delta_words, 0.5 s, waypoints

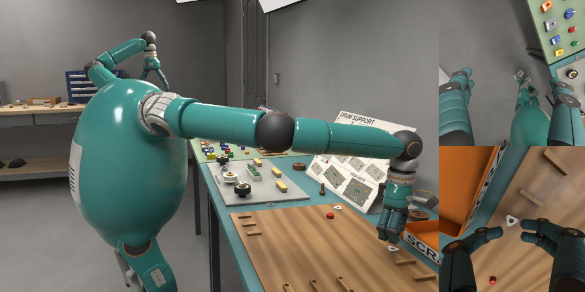R 418 433 765, -1 100 0, -71 -1 -70, 25, tips 0 -22 130, 12 21 130, -12 21 131. L -330 120 1737, 4 100 4, 94 -2 -34, 126, tips 0 75 145, 12 -74 147, -12 -74 147. Base. Camera 469, -1 24 97, 100 2 0

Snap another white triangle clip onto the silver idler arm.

R down 34 near 1 tipnear 1 open 1t500500500i500500500m500500500 L right 0 B500500500
